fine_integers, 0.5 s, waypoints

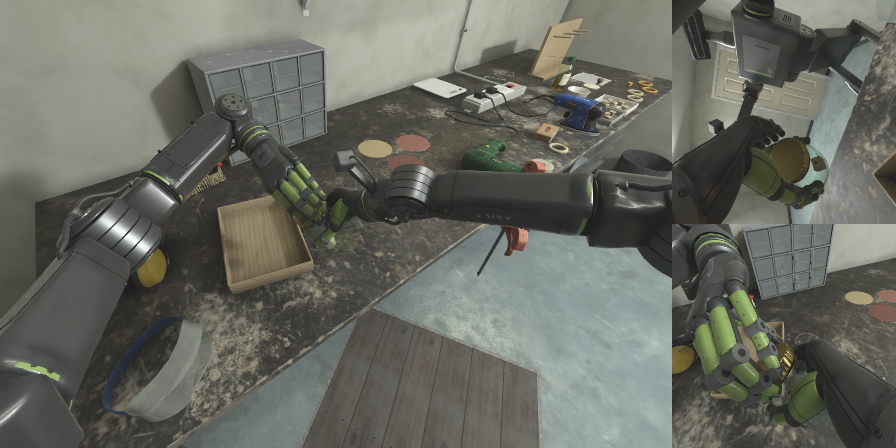R 498 108 149, -23 60 -77, 97 22 -13, 61, tips 15 8 124, 20 86 125, 4 84 125, -13 87 122, -28 90 109. L 503 128 197, -1 -67 -75, 89 34 -32, 86, tips 15 4 125, 21 -98 125, 4 -97 125, -13 -98 121, -28 -96 106. Camera 105 13 561, 70 11 -70, 15 -99 0
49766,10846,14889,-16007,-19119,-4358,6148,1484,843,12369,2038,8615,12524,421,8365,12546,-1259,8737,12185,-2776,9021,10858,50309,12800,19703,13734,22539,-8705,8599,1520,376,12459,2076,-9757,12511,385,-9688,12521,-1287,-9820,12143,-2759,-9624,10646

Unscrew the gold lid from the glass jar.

49782,10821,14936,-16018,-19123,-4349,4661,1338,3688,12060,2034,7360,12600,543,7655,12375,-1220,8395,12163,-2643,8494,10943,50317,12788,19719,13732,22541,-8708,6881,1532,-389,12467,2071,-8609,12512,390,-8751,12521,-1282,-8831,12140,-2736,-8628,10947
